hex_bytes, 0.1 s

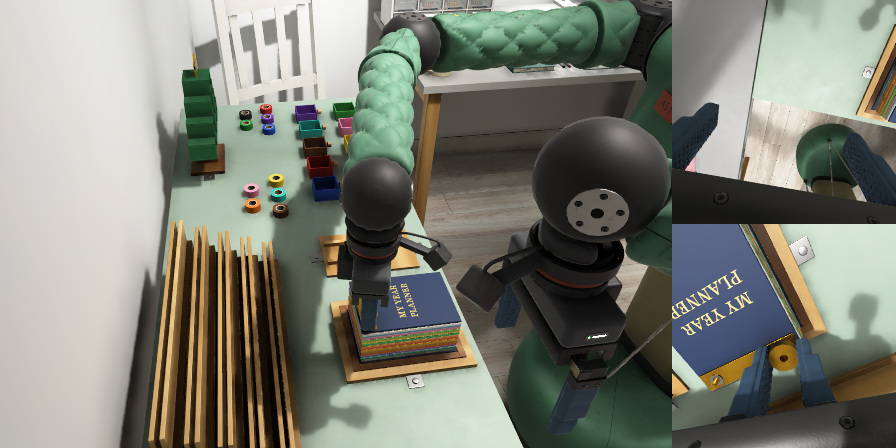R 52 593 543, 0 100 0, -9 0 -100, 23. L 188 427 328, 0 100 0, -16 0 99, 110. Camera 684, 1 62 78, 100 -1 0

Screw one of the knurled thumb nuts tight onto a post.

800800800801800A8CD98800800800800800800000
